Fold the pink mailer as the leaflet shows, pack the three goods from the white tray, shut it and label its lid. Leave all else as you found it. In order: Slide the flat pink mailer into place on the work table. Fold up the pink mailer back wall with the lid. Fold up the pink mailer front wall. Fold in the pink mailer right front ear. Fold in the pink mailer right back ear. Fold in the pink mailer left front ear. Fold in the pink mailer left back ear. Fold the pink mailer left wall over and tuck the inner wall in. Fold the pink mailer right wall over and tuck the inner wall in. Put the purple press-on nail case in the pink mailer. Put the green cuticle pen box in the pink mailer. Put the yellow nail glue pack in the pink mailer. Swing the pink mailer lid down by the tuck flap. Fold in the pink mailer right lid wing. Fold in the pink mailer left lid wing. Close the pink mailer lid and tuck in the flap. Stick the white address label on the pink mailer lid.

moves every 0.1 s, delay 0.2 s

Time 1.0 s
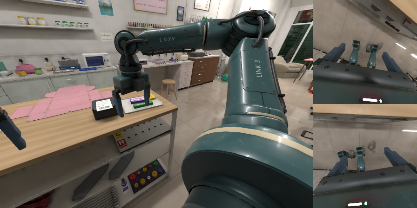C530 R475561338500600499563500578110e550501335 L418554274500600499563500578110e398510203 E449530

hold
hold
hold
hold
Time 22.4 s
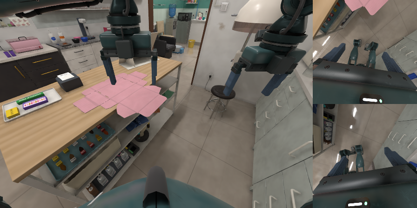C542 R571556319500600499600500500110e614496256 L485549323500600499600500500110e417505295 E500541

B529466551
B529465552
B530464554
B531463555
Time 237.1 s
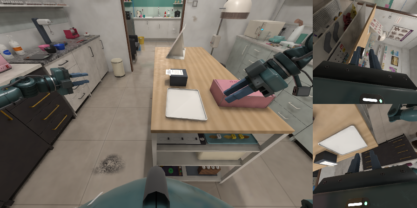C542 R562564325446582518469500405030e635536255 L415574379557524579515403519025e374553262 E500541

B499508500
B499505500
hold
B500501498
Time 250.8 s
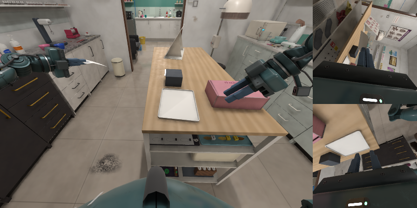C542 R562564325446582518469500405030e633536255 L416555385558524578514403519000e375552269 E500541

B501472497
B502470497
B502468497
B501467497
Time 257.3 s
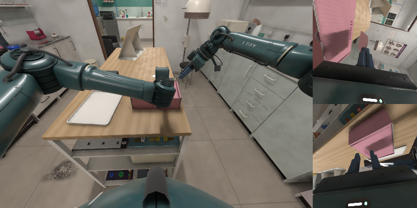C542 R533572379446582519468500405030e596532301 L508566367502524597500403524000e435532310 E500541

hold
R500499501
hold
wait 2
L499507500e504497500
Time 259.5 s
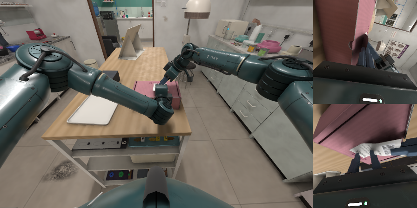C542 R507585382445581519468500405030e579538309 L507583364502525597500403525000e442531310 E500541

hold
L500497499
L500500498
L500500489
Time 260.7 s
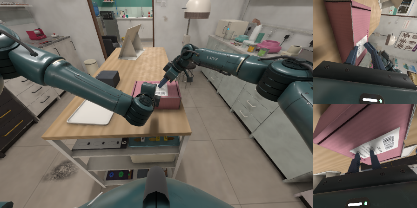C542 R507586382445582519467501405030e579538309 L496577351514538591520409535041e426520305 E500541

R500488482 L474490492490512510509e463480469
R500491473 L474490491490511509500e463490470
R500502467 L473490491491511509509e464494469
R500509477 L473490492491512510500e466498469
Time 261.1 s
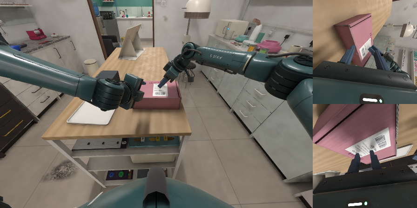C542 R507583376446582519467500405030e582535307 L485573348523554581540419543058e408510292 E500541

R500511491 L473490492491512510509e470502471
R500507498 L473490492490512510500e474504474
R500503499 L472490491490512510509e478507477
L472491490491512510500e481507479
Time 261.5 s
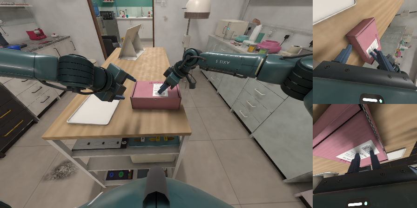C542 R507587368446582519467500406030e590534305 L473568344528568568558432544075e393509279 E500541

L473491490491512510506
L477492492491510509500
L482494493493508507500
L490497496496505504500
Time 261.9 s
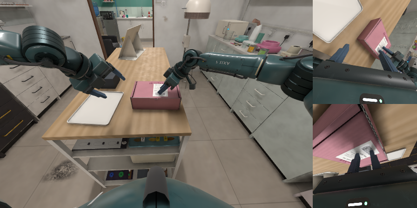C542 R507587368446582519467500405030e590534305 L461564340528580553575447540090e384512269 E500541

L497499499
hold
hold
R501489500
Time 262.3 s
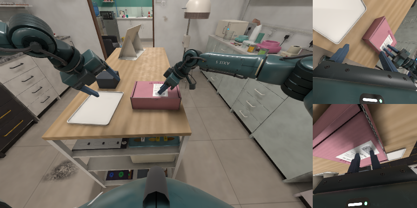C542 R507587368446582519467500405030e590534305 L457563338528584547579453538090e383513267 E500541

R505477499499500500513
R517471497500500500500
R531473493500500500522
R539478492e528489482
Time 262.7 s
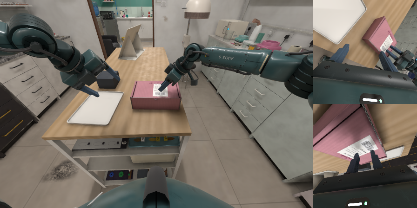C542 R509581368446582519467500405038e591532304 L457563338527584547579453538090e383513267 E500541

R541481492500500500517
R541483491
R541483491500500500517
R541484491
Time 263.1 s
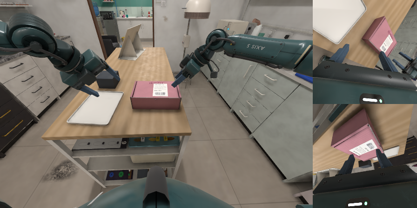C542 R526571364446582519467500406068e602528297 L457563338527584547579453538090e383513267 E500541

R540484492499499500513
R535485493
R527489494
R515494497
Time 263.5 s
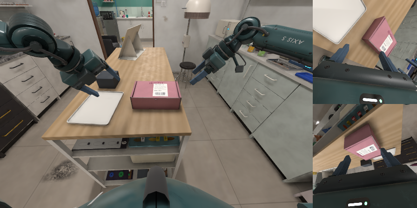C542 R544563360446582518468500405090e613528288 L457563338527584547579453538090e383513267 E500541

hold
hold
hold
hold
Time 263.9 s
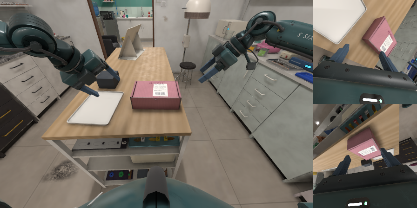C542 R549561359445582518468500405090e616528284 L457563338527584547579453538090e383513267 E500541

hold
R500500500
hold
hold
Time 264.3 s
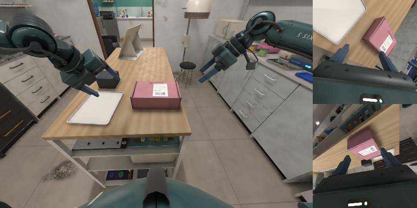C542 R549561359446582518468500405090e616528285 L457563338527584547579453538090e383513267 E500541

hold
hold
hold
hold
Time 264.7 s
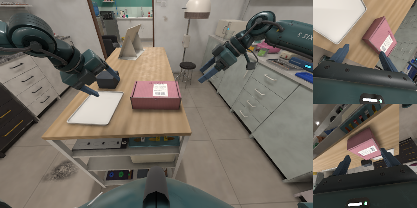C542 R549561359446582518468500405090e616528285 L457563338527584547579453538090e383513267 E500541

done
